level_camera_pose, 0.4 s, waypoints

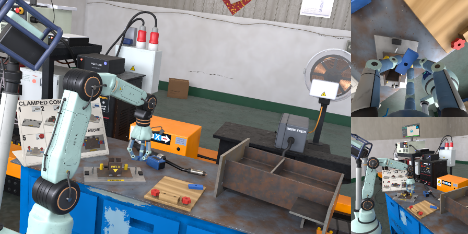R -80 607 1504, 1 100 1, -11 1 -99, 23, tips 0 -27 147, 11 10 144, -13 10 144. Base. Camera 1624, 3 26 96, 99 -13 0
R480652626501600501489501401023t500500500i500500500m500500500 B500500500

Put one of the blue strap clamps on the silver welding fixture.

R439652624500600500521500402008t500511496i497493497m503495498
